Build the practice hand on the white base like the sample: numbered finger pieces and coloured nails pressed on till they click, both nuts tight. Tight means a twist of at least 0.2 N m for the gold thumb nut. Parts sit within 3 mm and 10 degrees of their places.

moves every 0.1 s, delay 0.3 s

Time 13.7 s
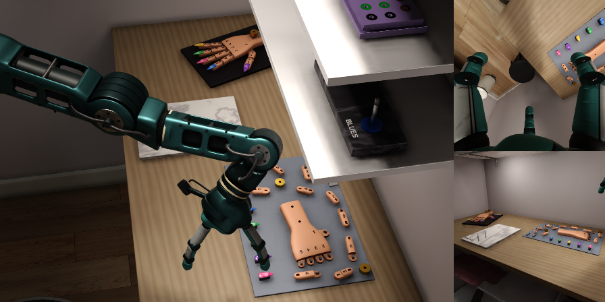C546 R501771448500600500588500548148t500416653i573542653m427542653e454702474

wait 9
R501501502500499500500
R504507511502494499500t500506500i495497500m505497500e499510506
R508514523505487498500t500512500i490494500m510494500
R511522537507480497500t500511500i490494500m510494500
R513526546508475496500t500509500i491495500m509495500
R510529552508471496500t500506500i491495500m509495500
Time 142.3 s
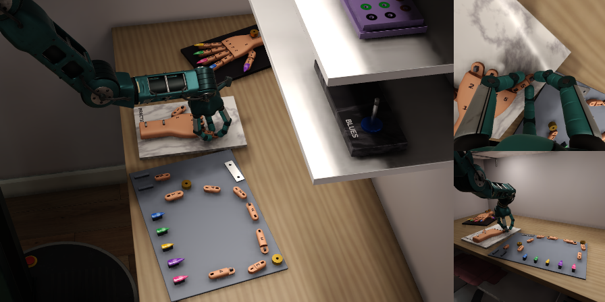C546 R494836593518598496525492404022t500481652i516509652m484509652e428761558

R500491500
R499492500t500499500
R498495500500500501500
R497498501500500502500t500503500i498499500m502499500
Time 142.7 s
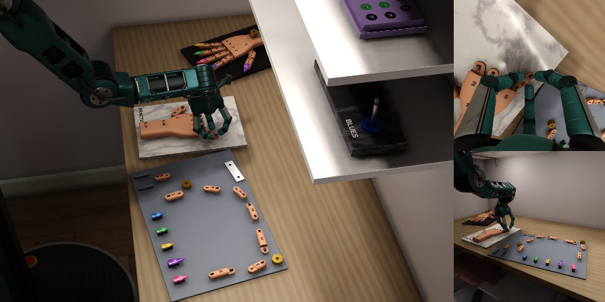C546 R494833593518598496525492404022t500481652i517510652m483510652e427762557

R496499502500500503500t500505500i496498500m504498500
R495500502501499504500
R494500501501499505500t500505500i496498500m504498500
R494500501501499506500t500505500i496498500m504498500
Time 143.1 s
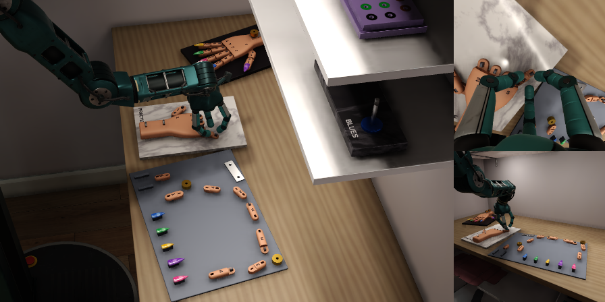C546 R493832594516599496525492404019t500483652i516509652m485509652e427762557

R494500502501500505500t500505500i496498500m504498500
R495500502501500504500t500505500i496498500m504498500
R495500501500499504500t500505500i496498500m504498500
R496499500500499503500t500505500i496498500m504498500
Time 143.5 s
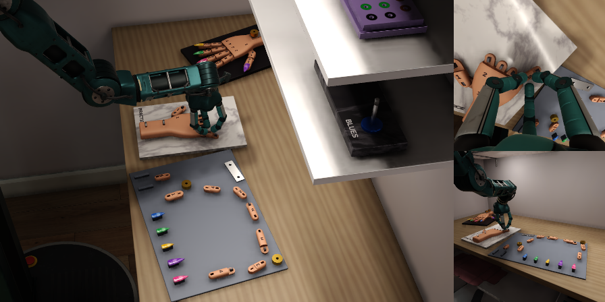C546 R490832594509600498527496404010t500488652i512507652m488507652e428761558

R498500500500500502500t500504500i496497500m504498500
R500500500t500501499i499499499m501499499
Rt500505498i494497497m506497497
hold
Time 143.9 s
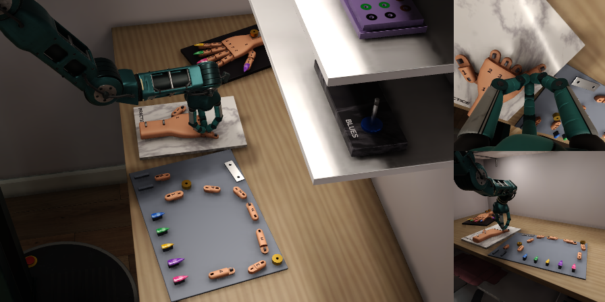C546 R488832595504600499528498404001t500493653i508505653m492505653e430760558

Rt500506498
R500501501
R500503501
R499504501
R499504500
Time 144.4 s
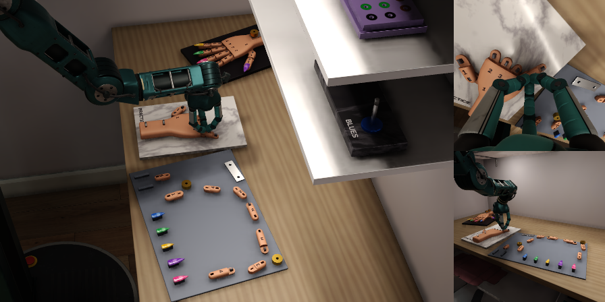C546 R488832595504600499528498404000t500493653i507504653m493504653e430760558

R500503500
hold
hold
hold
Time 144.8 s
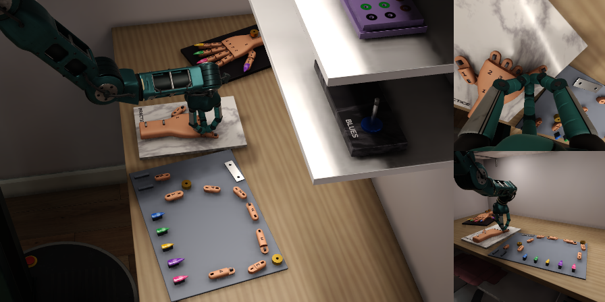C546 R488833595504600499528498404000t500494653i507504653m493504653e430759558

R499506499
R499508499500500500500
R498511499
R498514498
R497516498
R497517498
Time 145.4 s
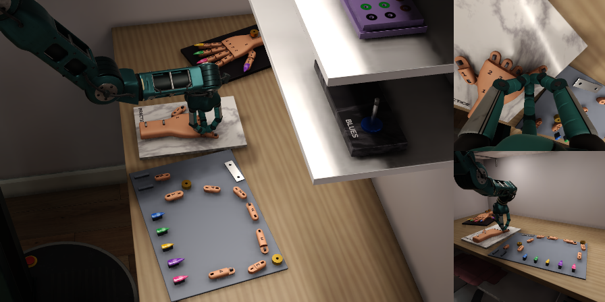C546 R488833595504600499528498404000t500494653i507504653m493504653e431759558

R497519498
hold
hold
R502502501t500505498i493496497m507496497
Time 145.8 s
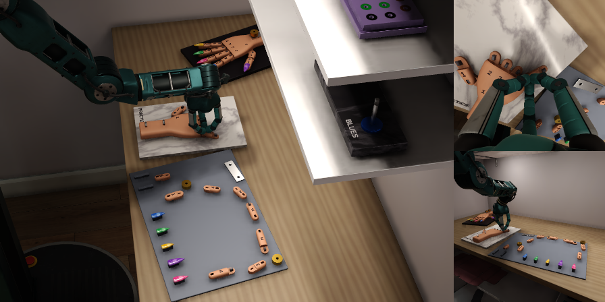C546 R488833595505600500528499404000t500494653i508504653m493504653e431759558

R500498500t500506497i492496496m507496496
R500487500t500500498i498499497m502499497
R498473495500497500500t500489499i508504499m492504499
R500462483500489500500t500482500i514508500m486508500
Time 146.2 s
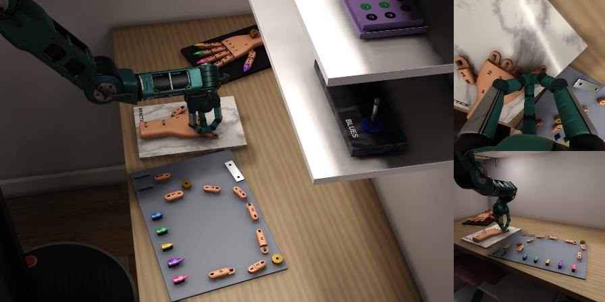C546 R488833595504600499528498404000t500494653i507504653m493504653e431759558

R503462469500481500500t500483500i514508501m486508501
R507475459500473497500t500490500
R508491454500469493500
R506500455499470485500
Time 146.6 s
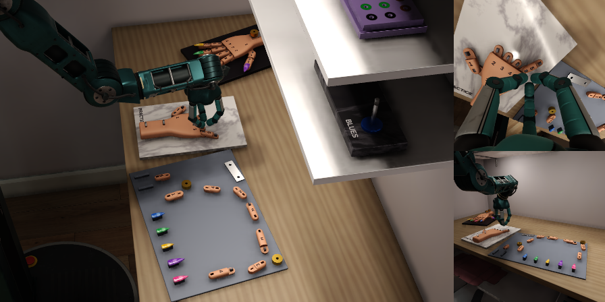C546 R488821591504600499538498408020t500481653i515509652m485509652e431760555

R503501458499472478500
R501500459496473476500
R502500458492474477500
R505501456486474481500
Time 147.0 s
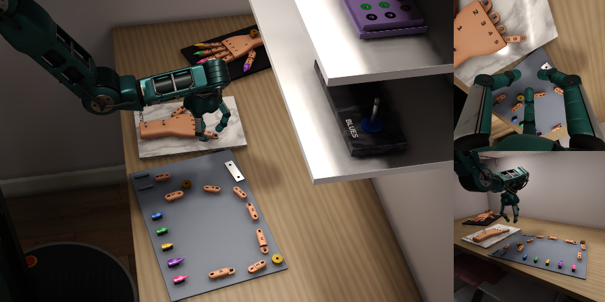C546 R492817572520598504572487432035t500474652i522513653m478513652e425764548

R507502454481473486500
R508501453478472492500
R508500452477472497500
R508500451477472504500
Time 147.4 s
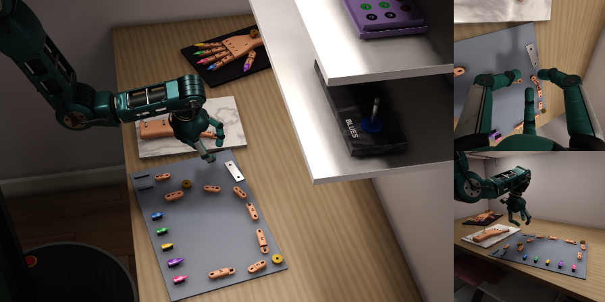C546 R493817553548588504584455469035t500474652i522513653m478513652e415768544

R509500452479472510500
R510499455483473516500
R510499457487474521500
R510499459493475524500
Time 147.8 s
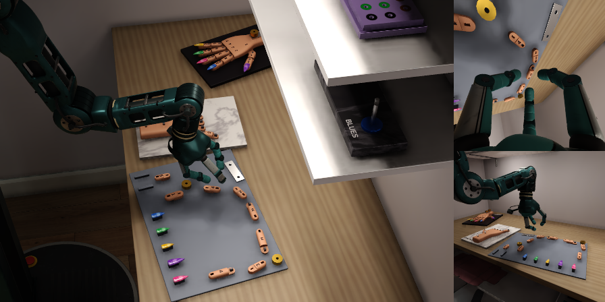C546 R496817534550587498586451515035t500474652i522513653m478513652e417767542

R509499460497474525500
R508499457498471520500
R507499454499469512500
R507499451499467506500
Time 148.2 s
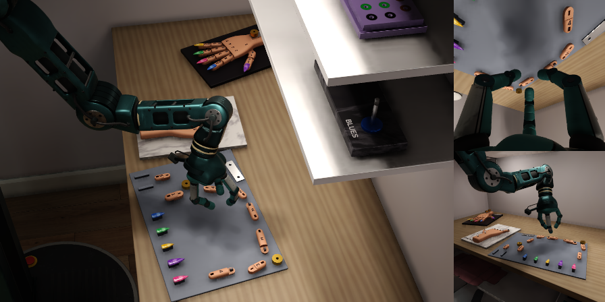C546 R499817513519598498579486560035t500474652i522513653m478513652e439754534

R507499451499467501500
R506500459499472499500
R505500470499478499500
R504500484499488499500
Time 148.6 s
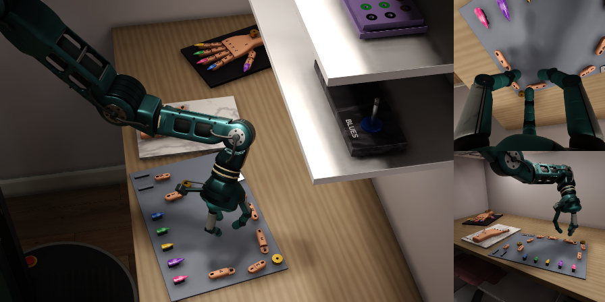C546 R501817492502600501544498590035t500474652i522513653m478513652e445747525

hold
hold
hold
hold
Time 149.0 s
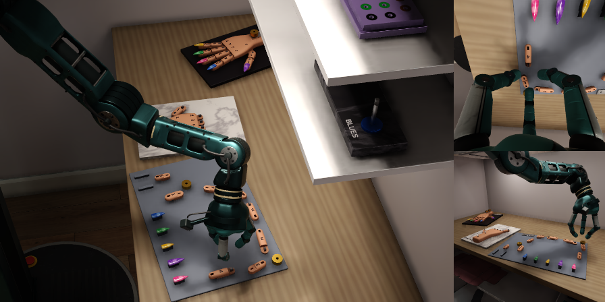C546 R503817481502600501519498598035t500474652i522513653m478513652e444747521

hold
R500503500
R500509500e499509500
R500517500e499519500
